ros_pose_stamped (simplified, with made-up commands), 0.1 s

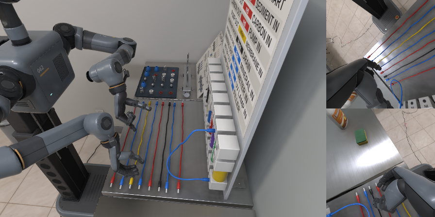R 507 -270 137, 79 16 -59, -46 -48 -75, 30, tips 17 23 123, 26 70 125, 6 69 124, -15 70 121. L 497 -118 230, 82 -24 -51, 57 31 76, 70, tips 17 12 122, 29 -105 124, 6 -44 75, -13 -40 67. Base. Camera 666 -666 791, -10 74 -67, 99 11 -3
right_pose: {position: {x: 0.5067, y: -0.2700, z: 0.1367}, orientation: {x: -0.788, y: 0.418, z: -0.348, w: 0.289}}
right_gripper: {position: 0.0298}
right_thumb: {thumb_x: 0.0171, thumb_y: 0.0233, thumb_z: 0.1231}
right_index: {index_x: 0.0256, index_y: 0.0700, index_z: 0.1247}
right_middle: {middle_x: 0.0056, middle_y: 0.0692, middle_z: 0.1242}
right_ring: {ring_x: -0.0146, ring_y: 0.0697, ring_z: 0.1212}
left_pose: {position: {x: 0.4966, y: -0.1180, z: 0.2300}, orientation: {x: 0.554, y: 0.671, z: 0.197, w: 0.452}}
left_gripper: {position: 0.0702}
left_thumb: {thumb_x: 0.0172, thumb_y: 0.0122, thumb_z: 0.1217}
left_index: {index_x: 0.0290, index_y: -0.1051, index_z: 0.1236}
left_middle: {middle_x: 0.0056, middle_y: -0.0437, middle_z: 0.0752}
left_ring: {ring_x: -0.0131, ring_y: -0.0401, ring_z: 0.0672}
base: {forward: 0.0000, left: 0.0000, turn_left: 0.000}

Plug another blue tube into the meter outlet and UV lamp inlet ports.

right_pose: {position: {x: 0.5066, y: -0.2700, z: 0.1367}, orientation: {x: -0.788, y: 0.418, z: -0.348, w: 0.289}}
right_gripper: {position: 0.0296}
right_thumb: {thumb_x: 0.0170, thumb_y: 0.0234, thumb_z: 0.1231}
right_index: {index_x: 0.0256, index_y: 0.0702, index_z: 0.1249}
right_middle: {middle_x: 0.0056, middle_y: 0.0698, middle_z: 0.1243}
right_ring: {ring_x: -0.0147, ring_y: 0.0698, ring_z: 0.1212}
left_pose: {position: {x: 0.4962, y: -0.1167, z: 0.2299}, orientation: {x: 0.546, y: 0.678, z: 0.198, w: 0.451}}
left_gripper: {position: 0.0469}
left_thumb: {thumb_x: 0.0172, thumb_y: -0.0048, thumb_z: 0.1207}
left_index: {index_x: 0.0280, index_y: -0.0881, index_z: 0.1226}
left_middle: {middle_x: 0.0056, middle_y: -0.0437, middle_z: 0.0750}
left_ring: {ring_x: -0.0130, ring_y: -0.0401, ring_z: 0.0670}
base: {forward: -0.0001, left: 0.0000, turn_left: 0.000}
